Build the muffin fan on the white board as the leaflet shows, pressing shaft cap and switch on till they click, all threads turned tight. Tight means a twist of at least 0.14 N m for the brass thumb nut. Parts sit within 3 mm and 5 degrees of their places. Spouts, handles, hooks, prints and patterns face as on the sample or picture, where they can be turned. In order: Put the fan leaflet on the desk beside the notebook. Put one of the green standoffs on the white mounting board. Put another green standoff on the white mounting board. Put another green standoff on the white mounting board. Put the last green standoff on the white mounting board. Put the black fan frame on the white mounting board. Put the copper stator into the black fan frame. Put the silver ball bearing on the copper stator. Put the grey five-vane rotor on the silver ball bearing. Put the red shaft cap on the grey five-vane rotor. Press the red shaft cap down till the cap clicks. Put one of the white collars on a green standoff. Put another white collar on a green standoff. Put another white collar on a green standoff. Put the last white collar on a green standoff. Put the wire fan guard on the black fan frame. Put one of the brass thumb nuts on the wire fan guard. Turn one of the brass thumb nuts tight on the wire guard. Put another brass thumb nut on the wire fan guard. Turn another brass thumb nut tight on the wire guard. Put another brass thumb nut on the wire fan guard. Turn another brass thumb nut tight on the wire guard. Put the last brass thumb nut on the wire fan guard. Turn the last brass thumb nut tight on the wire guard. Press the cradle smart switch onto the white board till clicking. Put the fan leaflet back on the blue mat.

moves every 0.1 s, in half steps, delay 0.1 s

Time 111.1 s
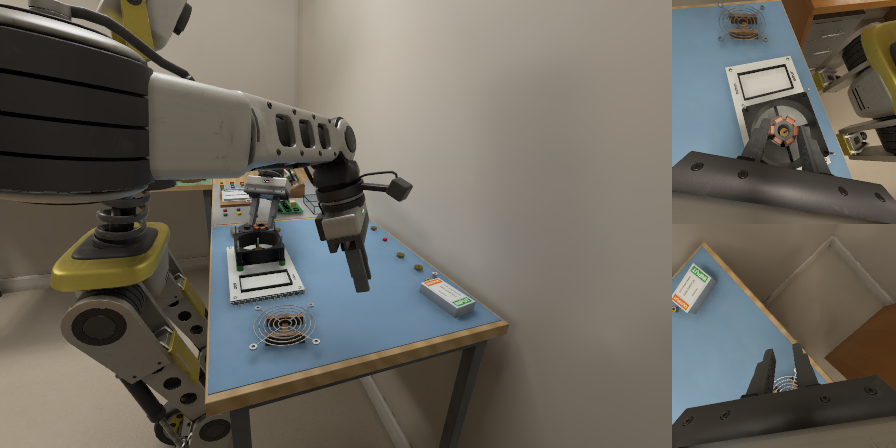C521 R517563357529595495484500401025e467501297 L455573436492581442401500515038e428510529

L500512500
L501508502
L500506500
hold
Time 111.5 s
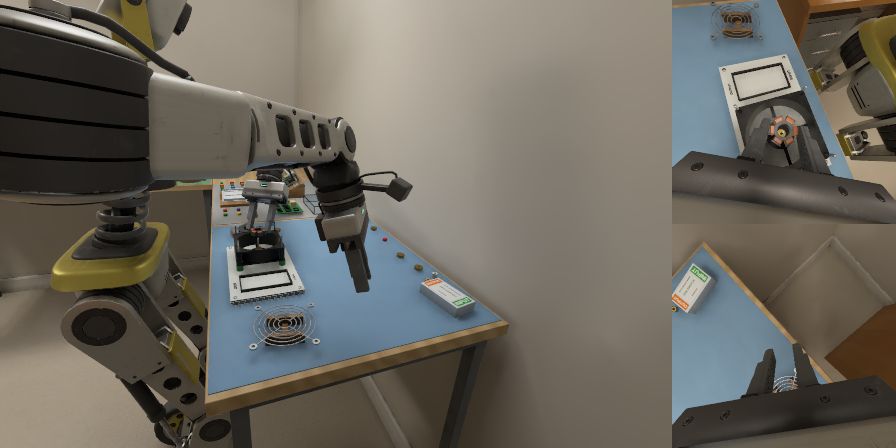C521 R517563357529596495484500401025e467501297 L455576435491581442401500516038e428512529

hold
hold
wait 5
L500504500500508500500
L498508501500514500500
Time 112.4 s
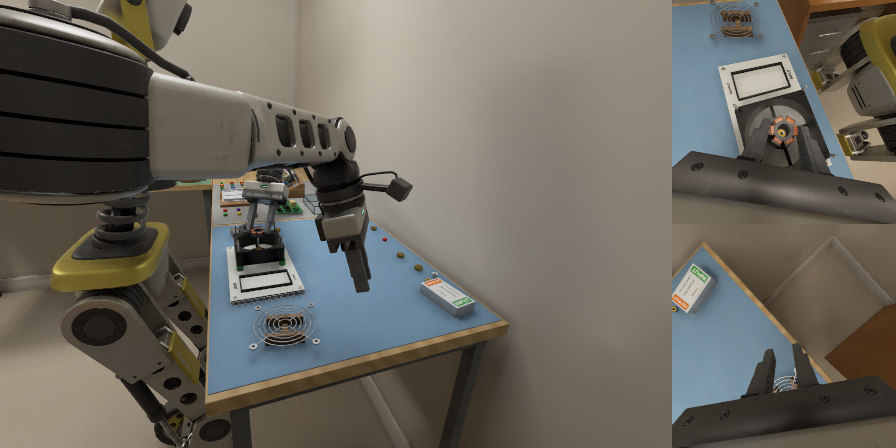C521 R517563357529595495484500401025e467501297 L455577435490581442402500518038e428512529

L498518501500520500500
L499528503500522500500
L499538503
L498540501500504500500
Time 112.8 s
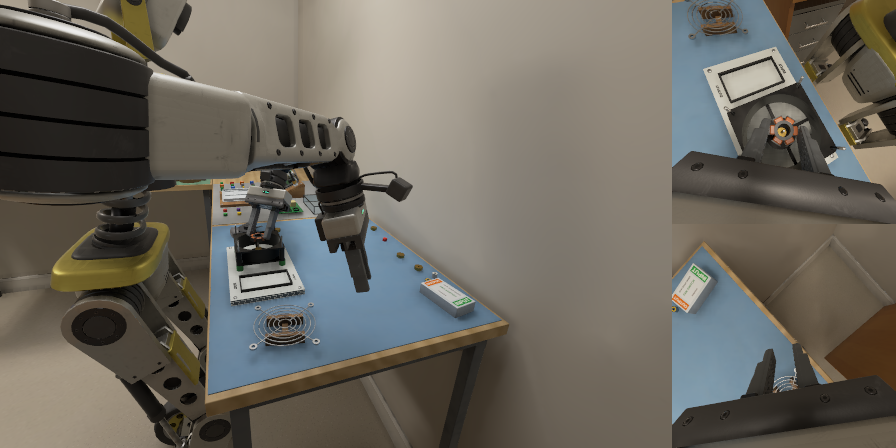C521 R517563357529596495484500401025e467501297 L454581435482581444405500530038e430515527

L498534501
L500526500
L499522498
L500522500
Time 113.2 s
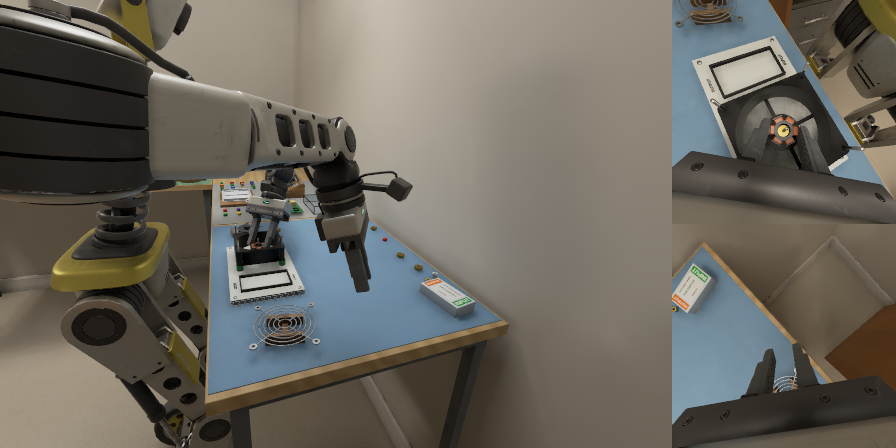C521 R517563357529595495484500401025e467501297 L454588435482581443405500531038e431519526

L500518500
L499514498501500502500
hold
hold
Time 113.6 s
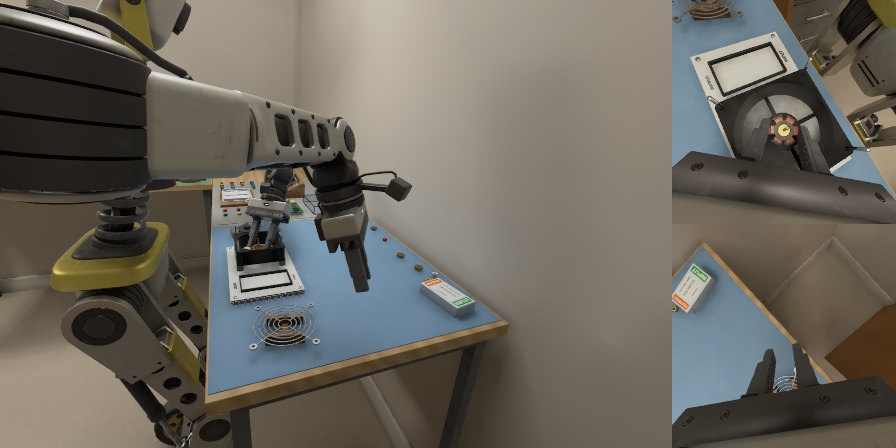C521 R516563357529595495484500401025e467501297 L454589435483581444405501531038e431519526

L499518496
L498522494
L498524494
hold
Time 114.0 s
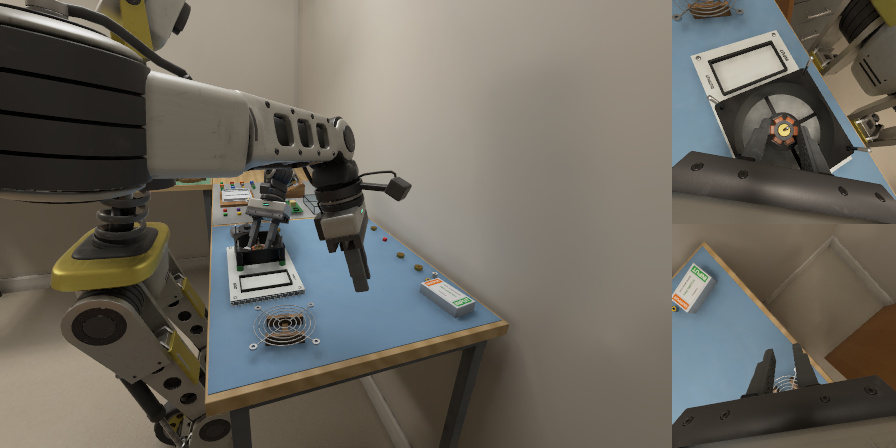C521 R516563357529595495484500401025e467501297 L454589436484582445405501530038e431519525

L495524493
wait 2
R512500514500496500497 L497512497
R525500531500492500497 L497502499497502503511
R540508553500488500500 L497500499
R552514572500484500500e572480562 L499498498
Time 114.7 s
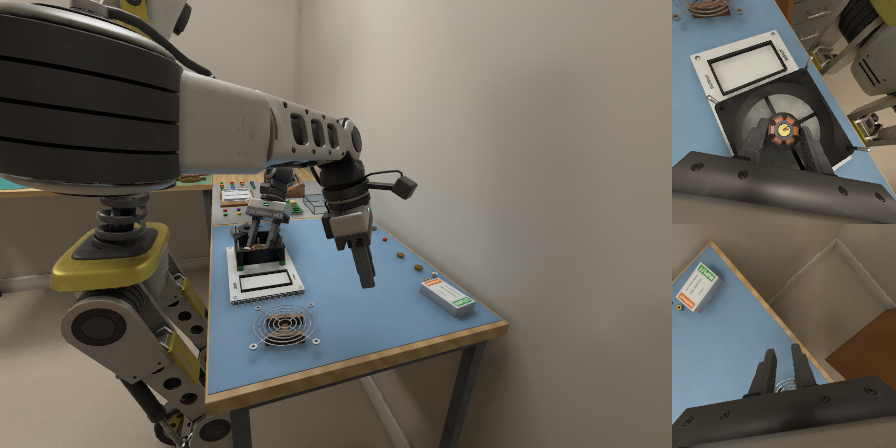C521 R520563361529595496488500401022e470501299 L454589436483582445405501531049e431519526

R559522582501482502500e577480575 L499482498
R561524583501480502500e570486578 L501462502
R560528581500480500500 L500450515501498502500
R560526581500480500500 L499446530503494501500
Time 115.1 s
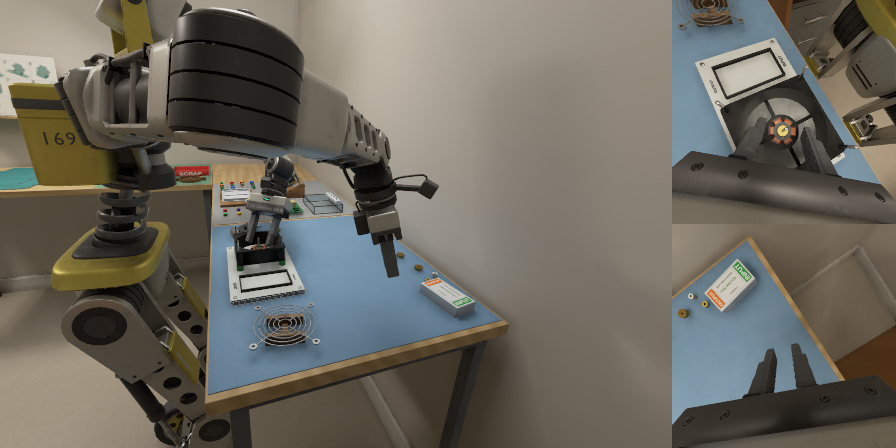C521 R533568378529596500501500400022e486497313 L454584436482581444405500531049e431517526

R559528582500480500500 L501450562507486501500
R560530581502480499500 L501456590510480503500e423454544
R560532581501480497500 L500462603510476503500
R560530581501482497500 L500466608509476501500
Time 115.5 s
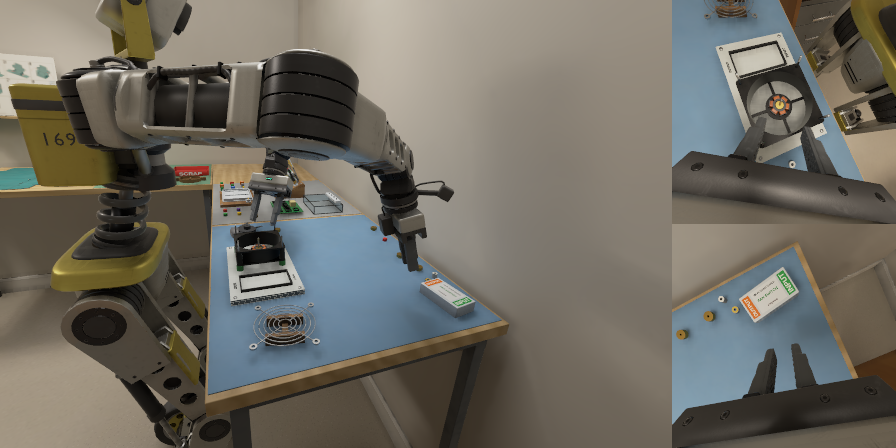C521 R546574396528596504516500401022e496500330 L455573451488584447402498520049e420509533

R560532581501482497500 L499472610511476500500
R560534580499482498500 L500476612511476500500
R555536573499482498500 L501478611509474501500
R547534563502484499500 L502480613509474501500
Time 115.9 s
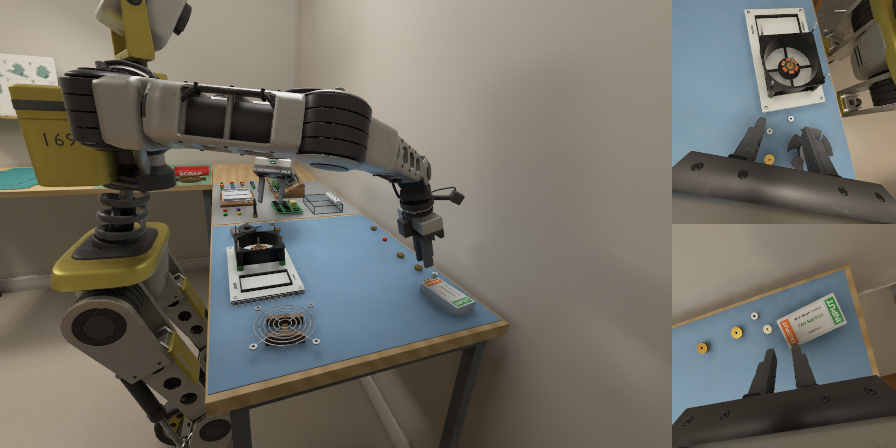C521 R559581413528596508529499404022e502506350 L455567475497588452400497501049e399504539

R535528544502490499500 L501482611509474501500
R520522524501494497500 L501482611509474501500
R510514509 L501486611506474500500
R504508500 L501488610506474498500
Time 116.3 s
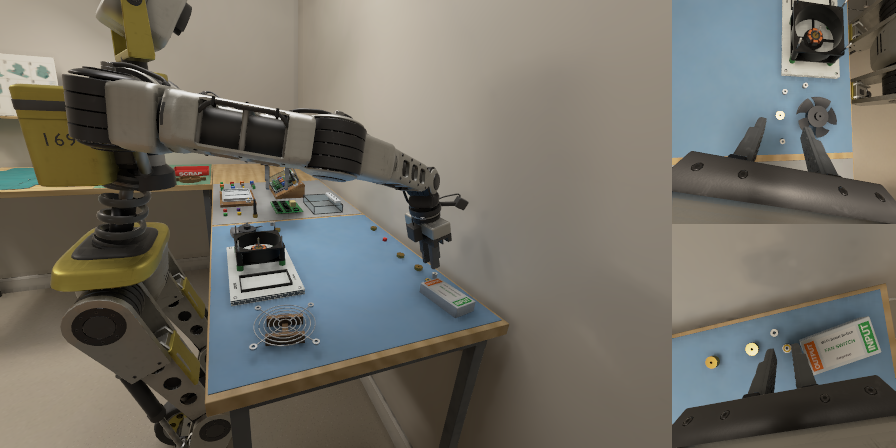C521 R565586421528595510536500407022e502513365 L456563499506590457402498481049e384503539

R500506500500500500500 L500496597506476498500
L500500575504482499500
L501504547504488500500
L501506523
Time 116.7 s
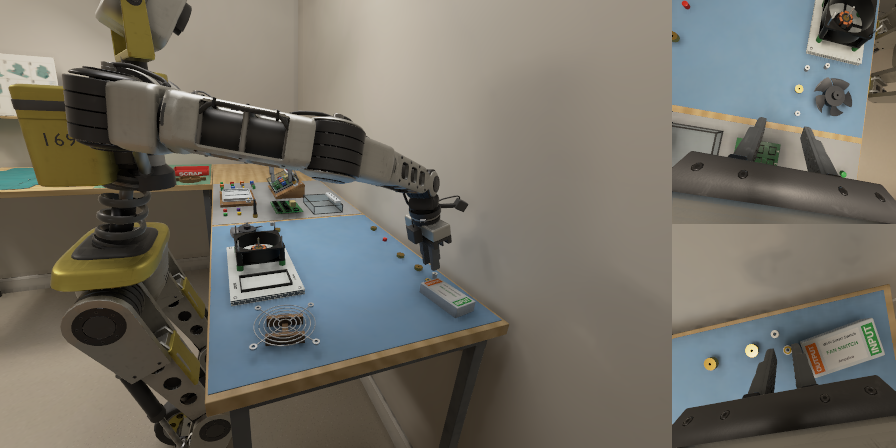C521 R565587421528595511536500407022e502514366 L456562518514591461406500466049e377504538

L501506508
L501504502500500500500
hold
L500500500
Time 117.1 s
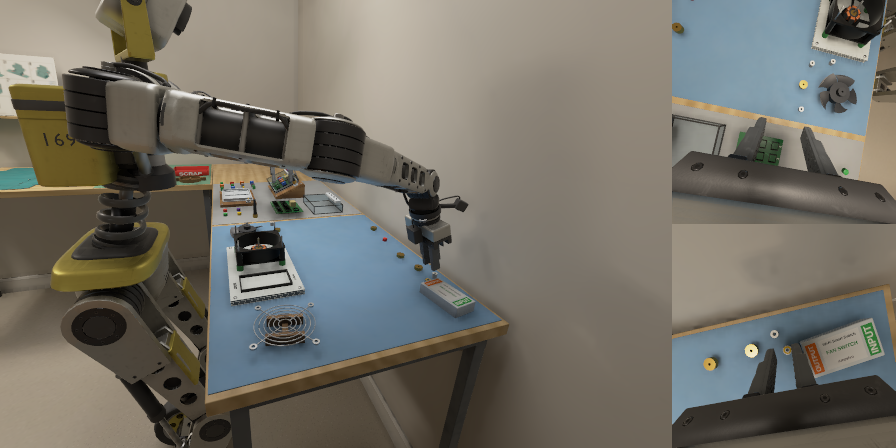C521 R565587421528595511536500407022e502514366 L456563519514591462406500465049e377504538

L501498497500500500470
L503496490501504497500
L504492479505512496500
L508490460509522494500
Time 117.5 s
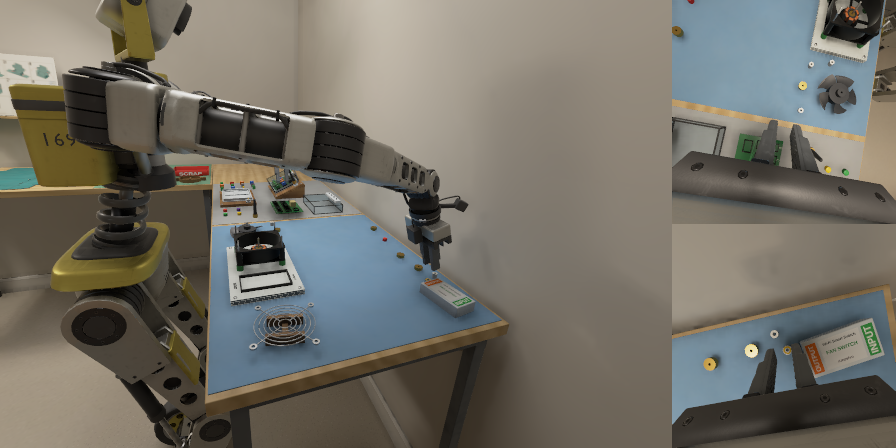C521 R565587421528595511536500407022e502514366 L456562518514592462406501467019e377504538

L511492446512528491500
Re500498500 L510494440513532490500e523490504
L508496439512534493500
L508498439512534493500
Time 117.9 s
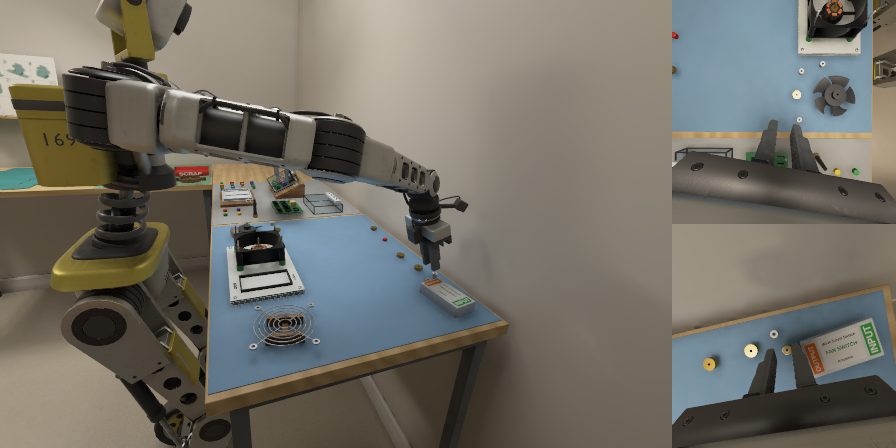C521 R565587421528595511536500407022e502513366 L458560505512594469401509491019e382502539

R500500500 L508500439512534493500
L506500439512534493500
L505500438512534493500
L505502438510534494500
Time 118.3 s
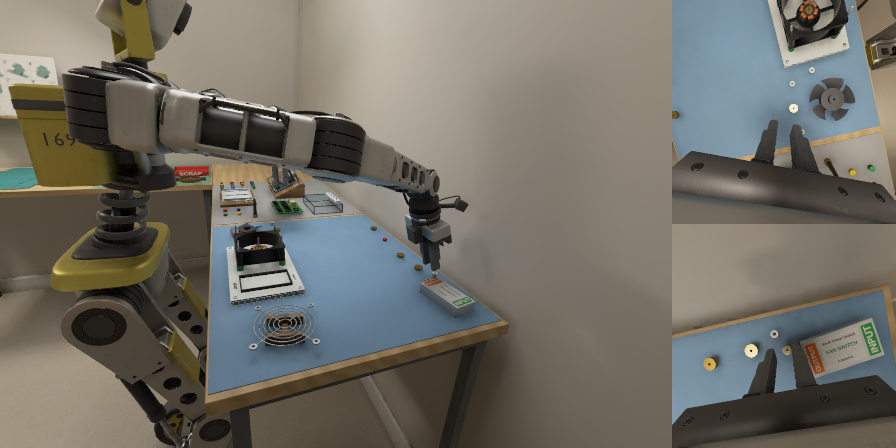C521 R565587421528595511536500407022e502513366 L459561494510596474402514514019e388501540

L503502438510534494500
L502504439511534496500
L501504437511534496500e567486490
L499506438510534498500
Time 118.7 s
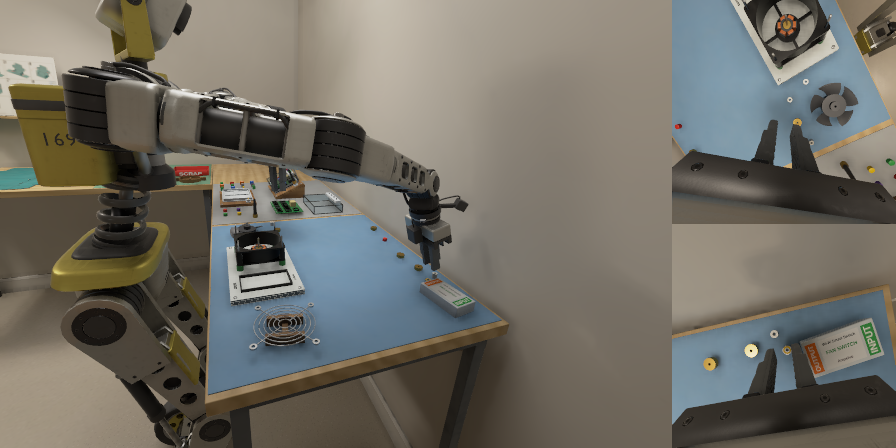C521 R565587421528595511536500407022e502513366 L460561478508598481411515543019e404499538

L499506438510534498500
L497508439510536498500
L497508439509536496500
L494510438510534498500
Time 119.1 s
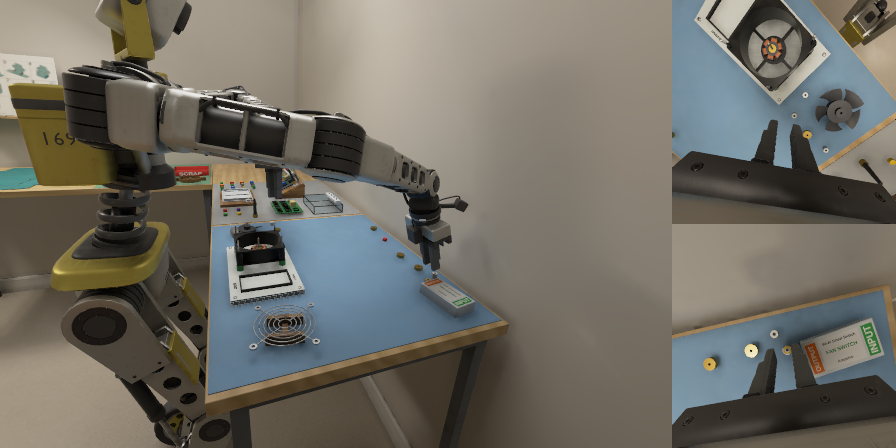C521 R565587421528595511536500407022e502513366 L459563467505599486423513563019e415498535

L494512438510534498500
L494514438509536501500e580492453
L493518438509536501500
L491520439509534501500
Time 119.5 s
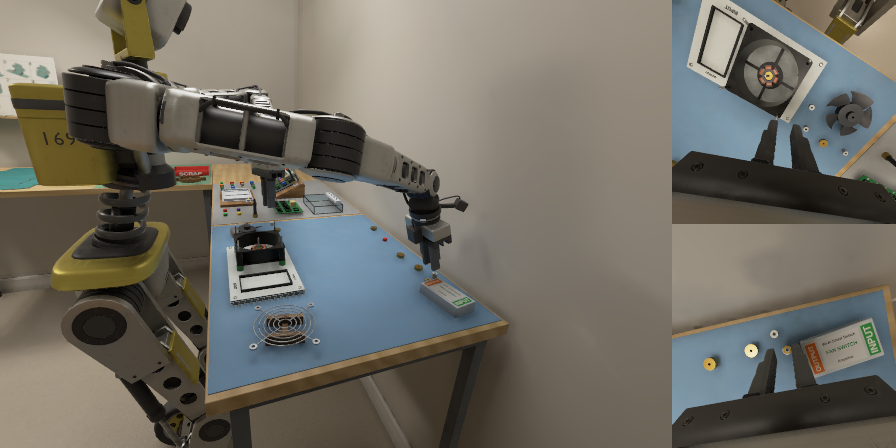C521 R565587421528595511536500407022e502513366 L458565453503600492443508581019e432497527

L490526437509534501500
L488538438507536501500
L490550442507534501500
L493562460505522502500
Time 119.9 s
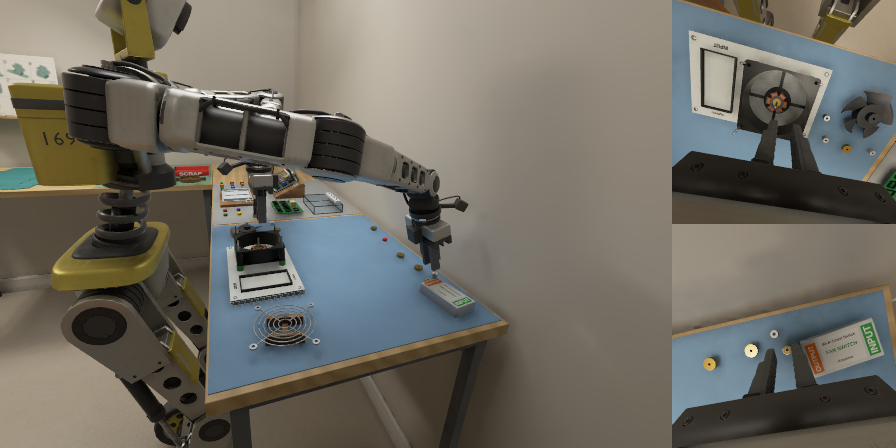C521 R565587421528595511536500407022e502513366 L455572440501600498466502594019e448499513

L496570480503510501500
L498558494500504500500
L500538500
L500520500
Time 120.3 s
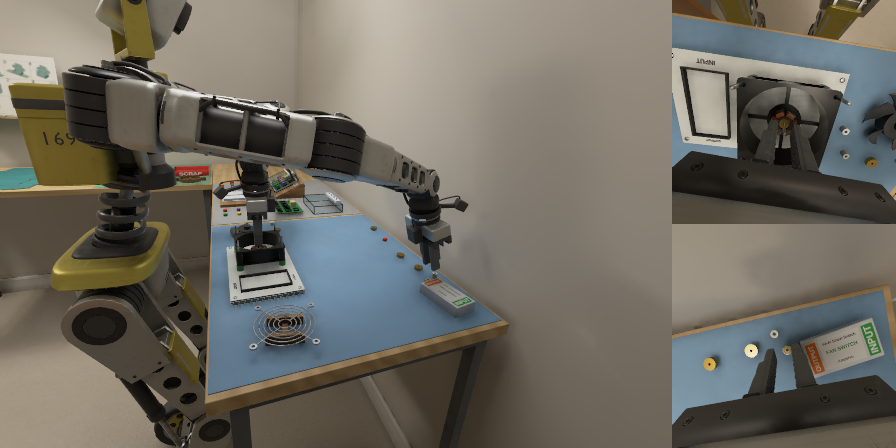C521 R565587421528595511536500407022e502513366 L454585436500600500473500596019e454508505

L500512500
L500512500
L500516500
L501518502
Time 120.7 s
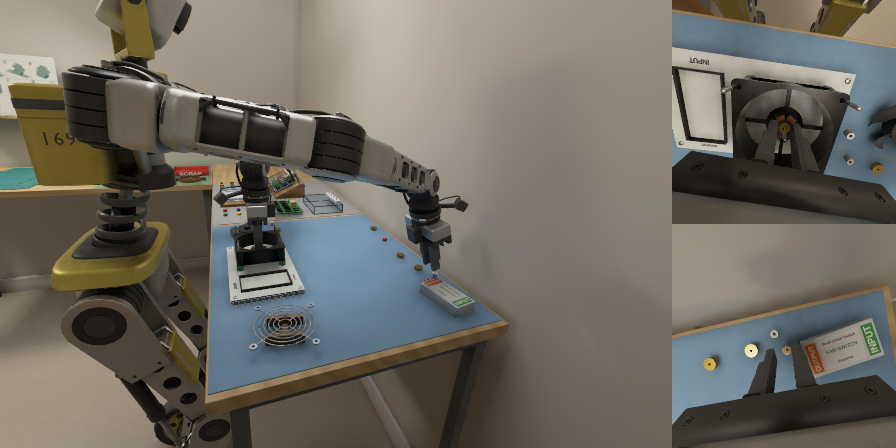C521 R565587421528595511536500407022e502513366 L454588436500600500473500596019e454510505

L501524502
hold
hold
R502506499500496500500 L501512502
R502510499500492500500 L501500502
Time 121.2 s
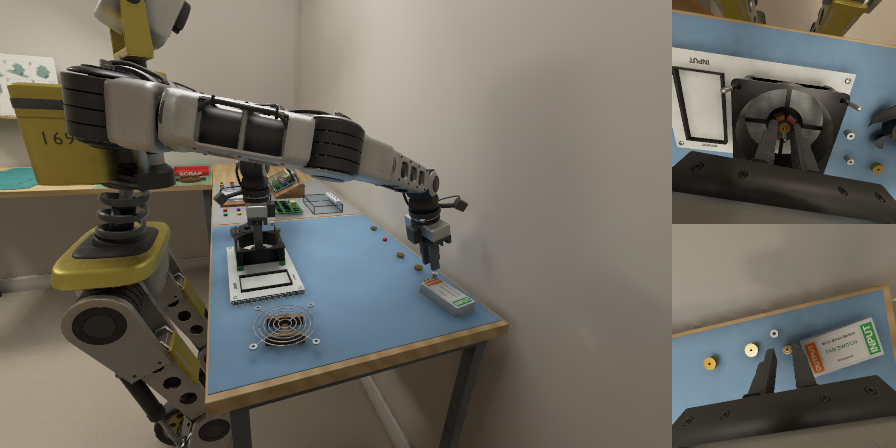C521 R565587421528595511536500407022e502513366 L454588436500600500473500596019e453510505

R502514499500488500500 L501482502
R500518500500486500500 L501462502
R499528498500490500500 L499442509500498500500e494454513
R499538498 L500432522500496500500e483448526
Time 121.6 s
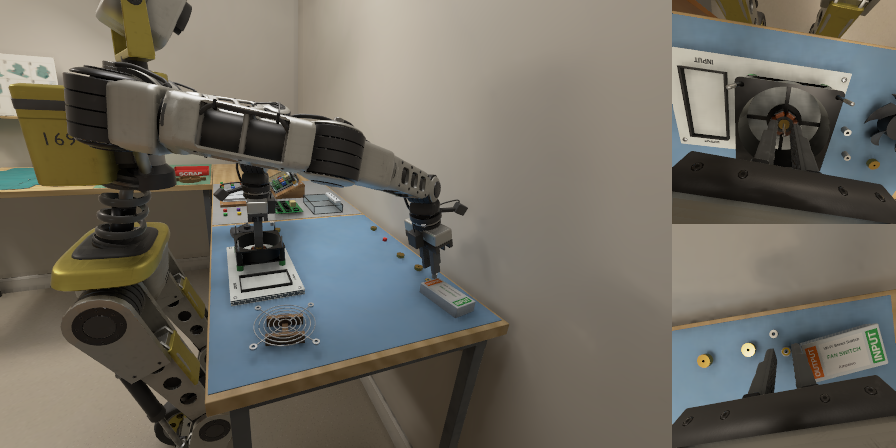C521 R565590421527595513543500410022e502515366 L455584436500600500473500596019e453508505

R500534500 L502432549500490500500
R501524502500500500478 L504442576500484500500
R499510503 L505456593500480500500
L502466598501480502500
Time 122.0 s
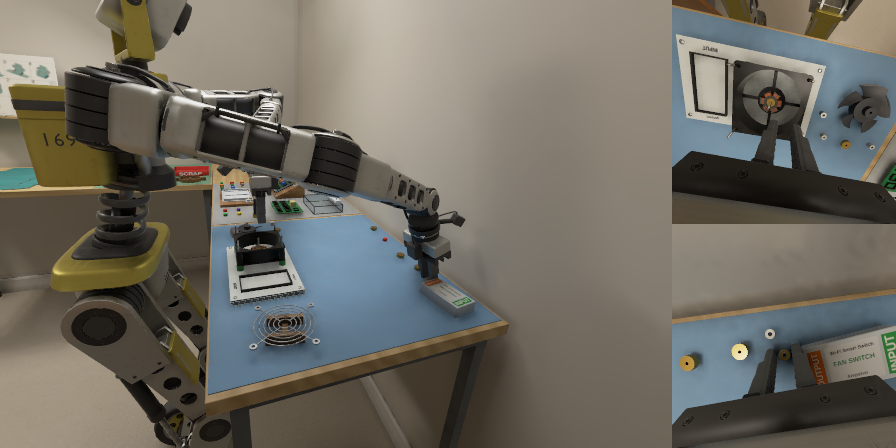C521 R565597421527595513544500410014e501519368 L455570446500600500466500594019e445498516

L502474603501480502500
R499504498 L501480605500478500500
L501484605500478500500
L500486603503478501500e400498540
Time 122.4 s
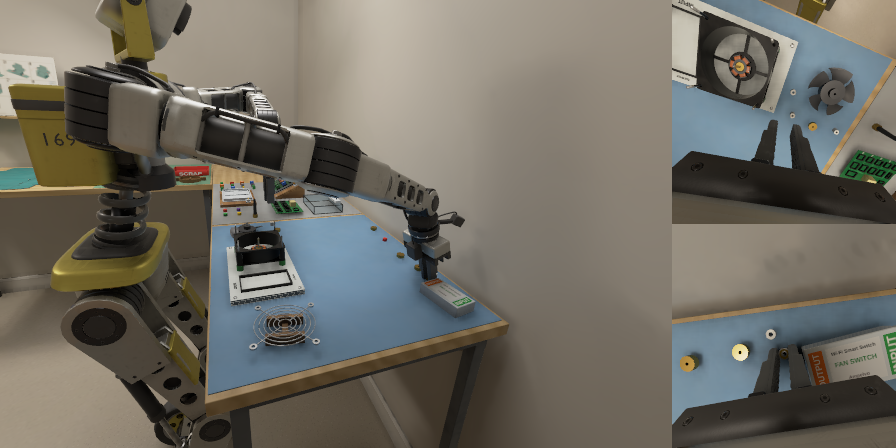C521 R565597421527595513545500410014e501519368 L456564471500600499450501587019e418496534

L498490604503478501500e407498526
L498492604500480500500
L497494607500478500500
L497496607502478499500
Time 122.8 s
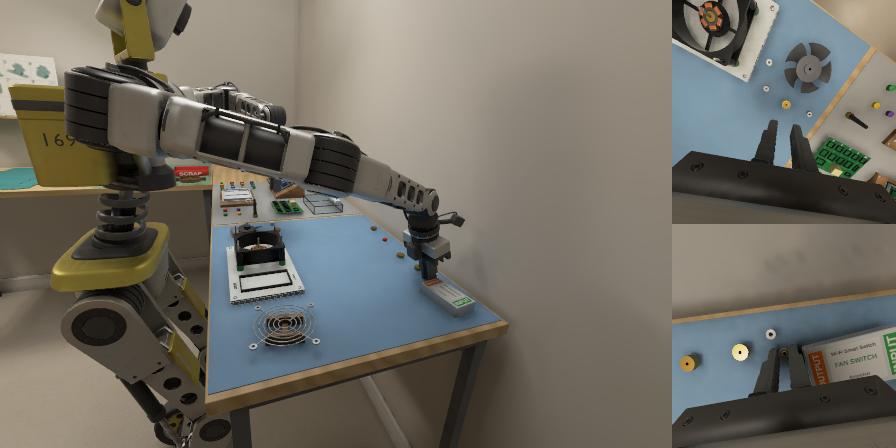C521 R565597421527595514545500410014e501519368 L456562490500600499439500579019e403496538

L497500605502478499500
L495504601503480501500
L495508584501484502500
L497508564500486500500
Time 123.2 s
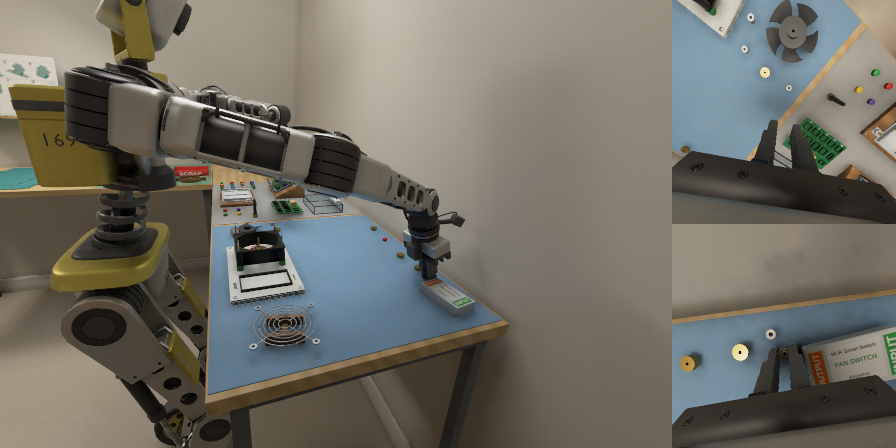C521 R565597421527595514545500410014e501519367 L455561512500600500427500568019e389499539

L498508538
L498508518502496499500
L500506506
hold
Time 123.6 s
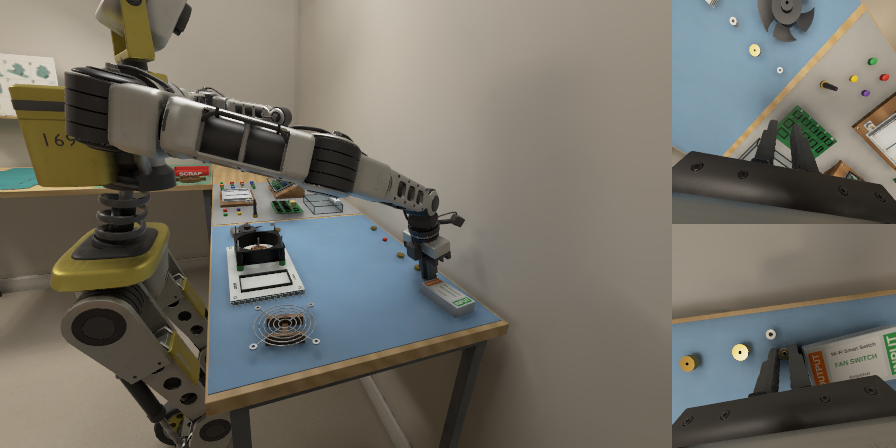C521 R565597421527595514545500410014e501519367 L455563522500600500423500563019e385501539

hold
hold
R499504498498500501510
R499504498498500501507
hold
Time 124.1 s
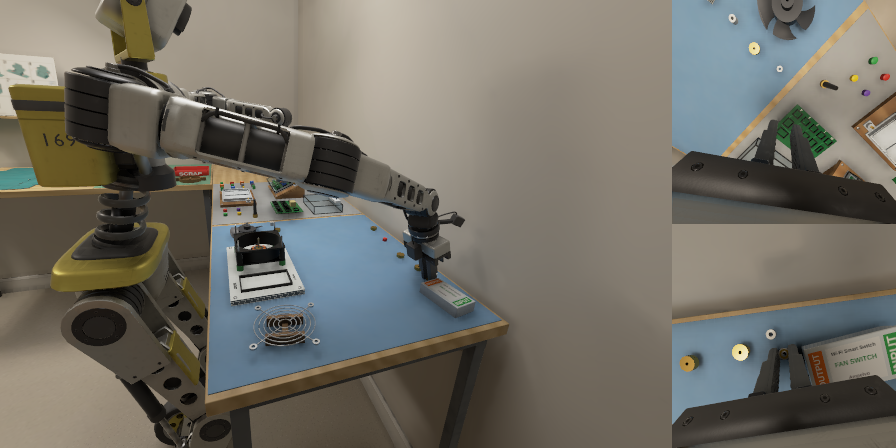C521 R565597421527595513545500410014e501519368 L455563522500600500422500563019e385501539

hold
hold
hold
R500498500500500500479
